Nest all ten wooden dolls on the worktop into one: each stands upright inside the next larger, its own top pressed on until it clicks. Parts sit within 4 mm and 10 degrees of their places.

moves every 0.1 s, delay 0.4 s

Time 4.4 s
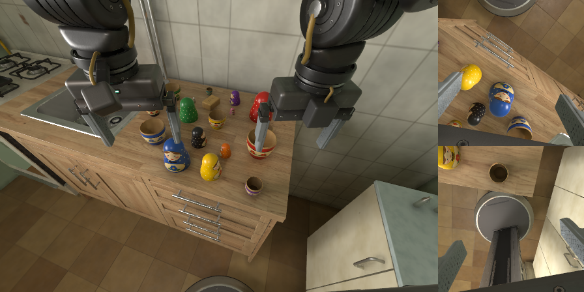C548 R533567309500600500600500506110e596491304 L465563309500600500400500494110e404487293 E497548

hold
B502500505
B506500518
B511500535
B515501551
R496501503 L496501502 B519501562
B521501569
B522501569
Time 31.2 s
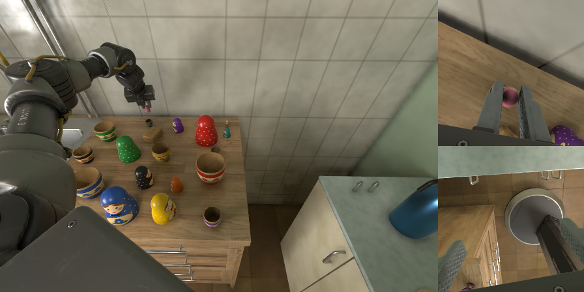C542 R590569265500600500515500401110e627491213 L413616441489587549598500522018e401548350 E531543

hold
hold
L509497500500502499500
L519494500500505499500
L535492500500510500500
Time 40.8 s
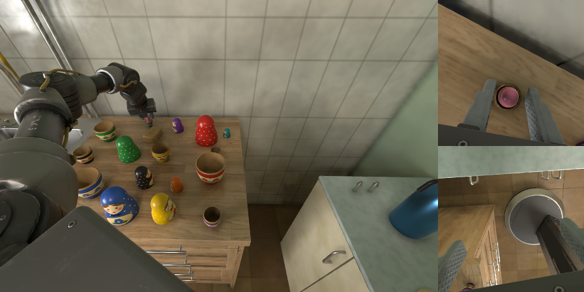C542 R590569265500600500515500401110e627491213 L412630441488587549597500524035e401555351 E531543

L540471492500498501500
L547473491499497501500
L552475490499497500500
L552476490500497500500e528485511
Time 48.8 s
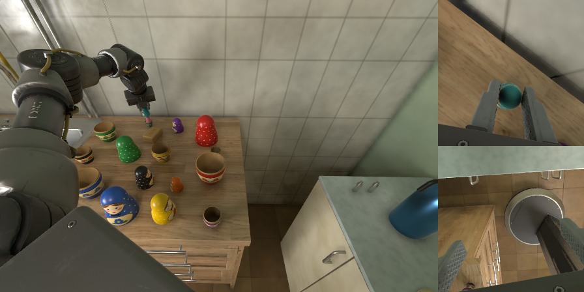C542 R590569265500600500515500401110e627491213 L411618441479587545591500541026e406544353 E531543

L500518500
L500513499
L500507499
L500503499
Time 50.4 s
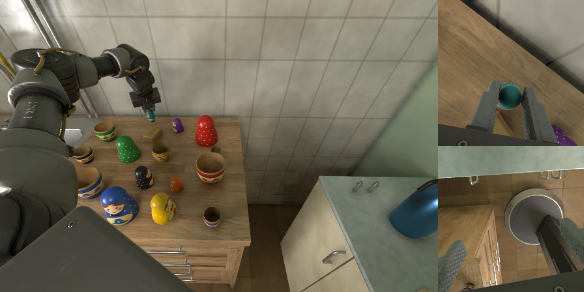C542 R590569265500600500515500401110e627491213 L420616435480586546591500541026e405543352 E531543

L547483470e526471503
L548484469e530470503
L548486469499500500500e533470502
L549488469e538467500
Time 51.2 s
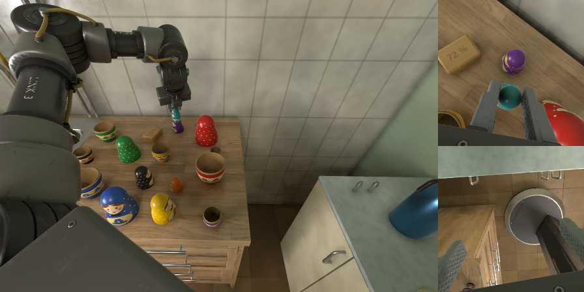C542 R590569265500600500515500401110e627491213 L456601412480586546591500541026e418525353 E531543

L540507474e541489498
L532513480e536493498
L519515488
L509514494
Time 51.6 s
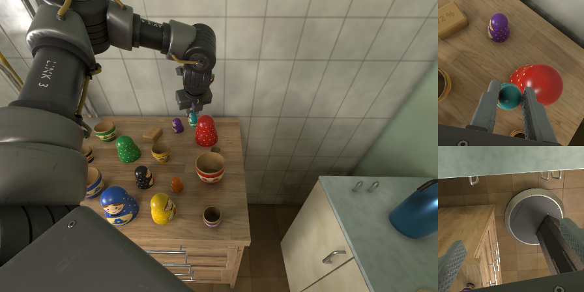C542 R590569265500600500515500401110e627490213 L475598400480586546591500541026e435515353 E531543

L503509498
hold
hold
hold
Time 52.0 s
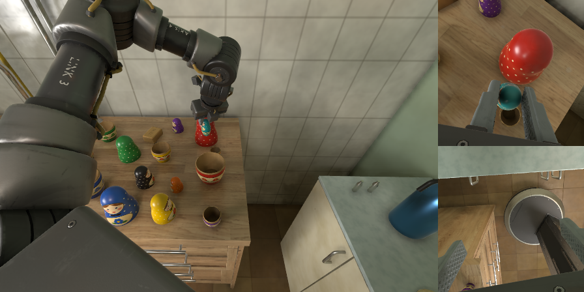C542 R590569265500600500515500401110e627491213 L486603393479586546591500541026e449512352 E531543

hold
hold
hold
L502505498
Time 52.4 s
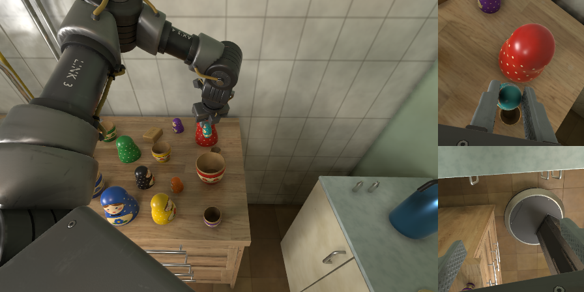C542 R590569265500600500515500401110e627491213 L487605393480587546591500541026e450514353 E531543

L505511495
L513519490
L518524487
L518530487
L513533490
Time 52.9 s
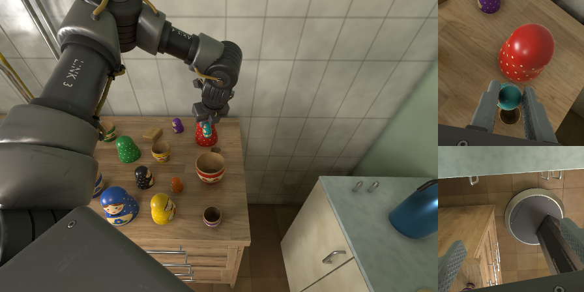C542 R590569265500600500515500401110e627491213 L487605393480587546591500541026e451514353 E531543

L507531495
L502526498e509515504
L500519500
L500513500500500500516
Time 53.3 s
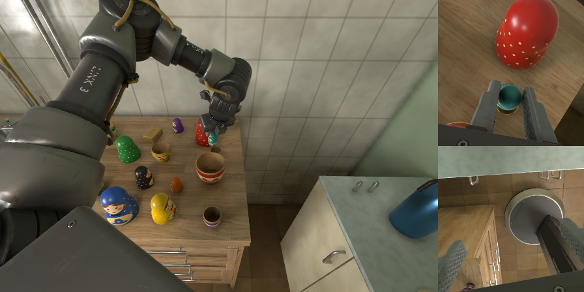C542 R590569265500600500515500401110e627491213 L493614389480586546591500541026e458519355 E531543

L499507499500500500500
hold
L500500500
hold
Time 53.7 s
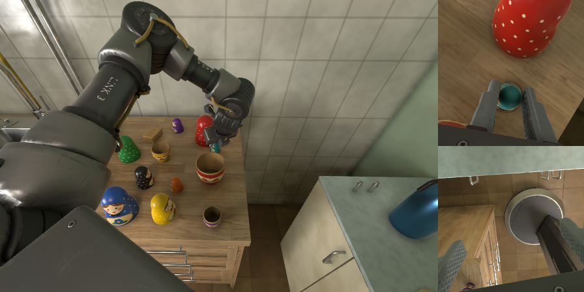C542 R590569265500600500515500401110e627491213 L495625387480587546591500541026e463526356 E531543

hold
hold
L500492500500500500513
L498483498499500500500
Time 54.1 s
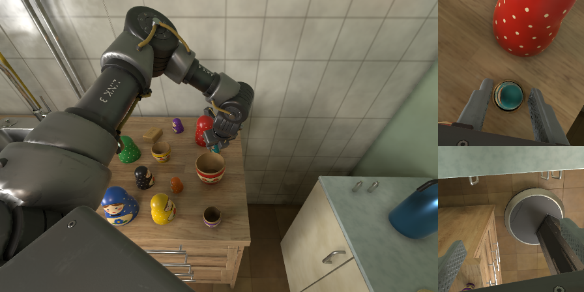C542 R590569265500600500515500401110e627491213 L494627387480587546591500541042e463528357 E531543

L493474492495500498500
L486471483491500496500
L480475475486500493500
L475483469483500492500e445486496
L473490467481500492500e444493495
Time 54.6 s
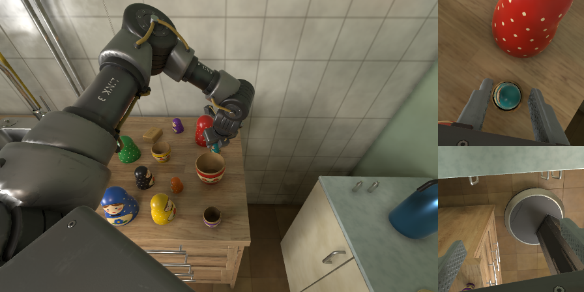C542 R590569265500600500515500401110e627491213 L494624387480587545591500541048e462526356 E531543

L473493467481500492500e445499494
L474496466481500492500e445505494
L474498466481500492500e447510493
L474501466480500492500e449515492
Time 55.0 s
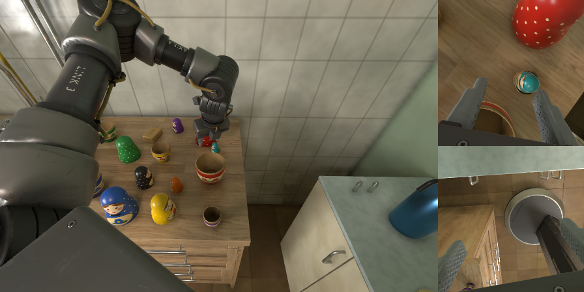C542 R590569265500600500515500401110e627491213 L489615380486593534591499541055e445518355 E531543

L473503466480500492500e450517490
L473507467481500492500e454520489
L474511467482500492500
L478517472484500493500e465532492
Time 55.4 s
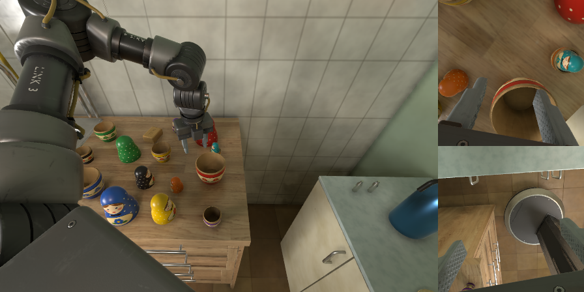C542 R590569265500600500515500401110e627491213 L477612366497600507591500541055e424519353 E531543

L482521477486500494500e472532494
L489520486491500497500
L495516493
L499509498499500500500
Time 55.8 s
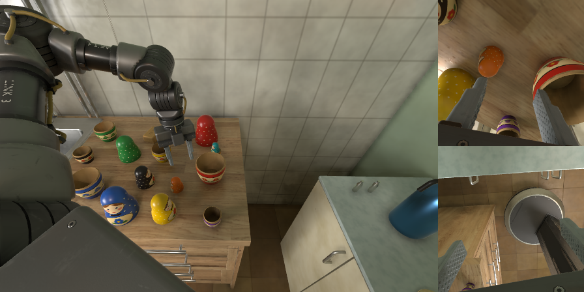C542 R590569265500600500515500401110e627491213 L467615353509598482591500541055e405527348 E531543

L500504499
hold
hold
hold
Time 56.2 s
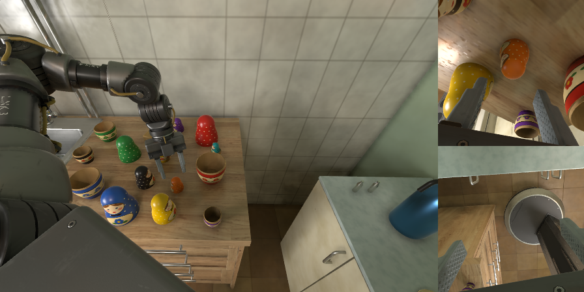C542 R590569265500600500515500401110e627491213 L462622346514594469591500541055e398536347 E531543

L500505500
L500511499e499510502
L500519499e499515503
L500522500e502516504
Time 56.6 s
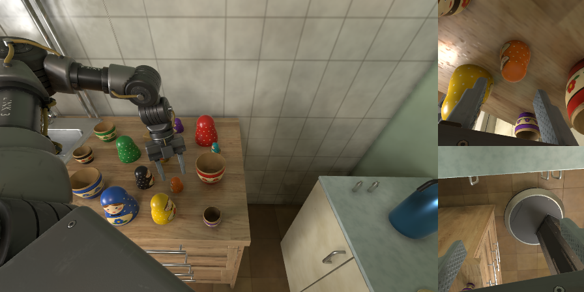C542 R590569265500600500515500401110e627491213 L462623346514594469591500541055e398537347 E531543

L500520501
L500513501500500499460
L500507500500500500460
L500503499501500500460
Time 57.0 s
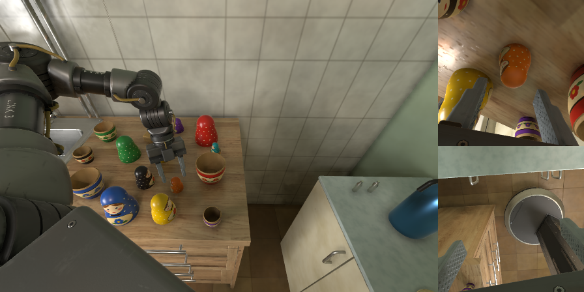C542 R590569265500600500515500401110e627491213 L462627346514594469591500541055e398540348 E531543

hold
L500500500500500500460
L500500500
L500500500
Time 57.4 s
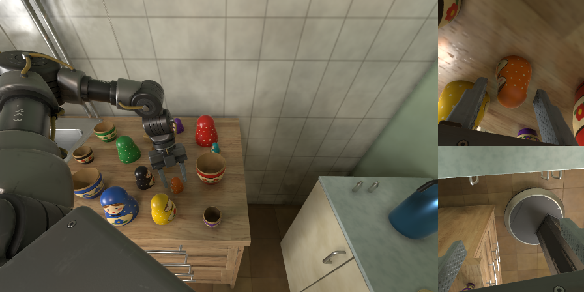C542 R590569265500600500515500401110e627491213 L462633346514594468591500541055e399543349 E531543

hold
hold
hold
L500492500
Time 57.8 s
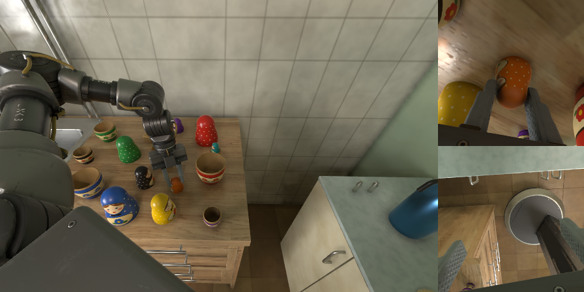C542 R590569265500600500515500401110e627491213 L462634346514594469591500541034e399544349 E531543

L500483500
L501470502
L503461504500499500500
L509454513500498500500
L516455521500497500500e515474502
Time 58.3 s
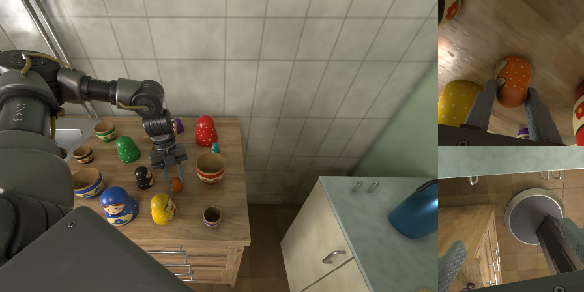C542 R590569265500600500515500401110e627491213 L462632346514594469591500541034e399543349 E531543

L523462532500497500500
L527472538500496500500
L531483543500495500500
L532490545500494500500
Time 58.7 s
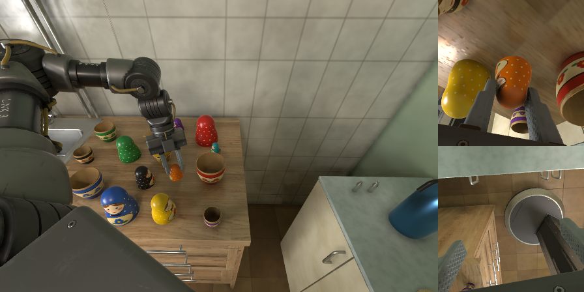C542 R590569265500600500515500401110e627491213 L463619348515594469591500542034e398538347 E531543

L532498546500494500500
L531502544500494500500e548495513
L528507539501495500500
L523508533501496500500
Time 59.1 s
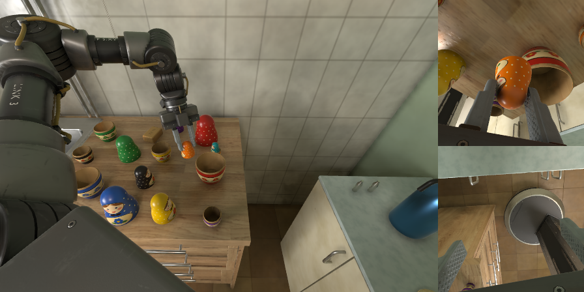C542 R590569265500600500515500401110e627490213 L475606364517594470588500548034e409529351 E531543

L516510523501497500500
L509508515501498500500
L503506507
hold
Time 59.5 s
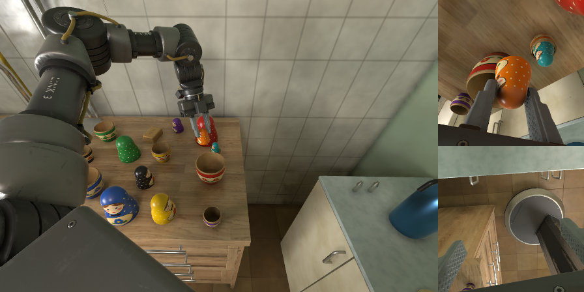C542 R590569265500600500515500401110e627490213 L486607380519594471584500554034e428527356 E531543

hold
hold
hold
L508503499
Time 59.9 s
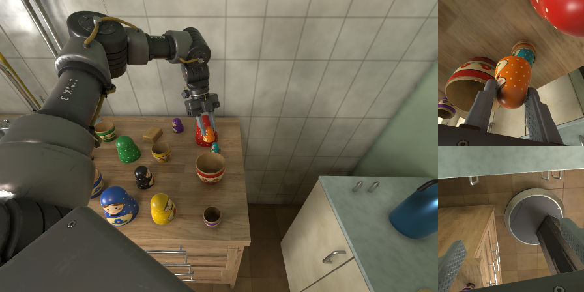C542 R590569265500600500515500401110e627491213 L490609386519594472583500556034e436529358 E531543

L514508497
L517519497
L514529498
L508531499
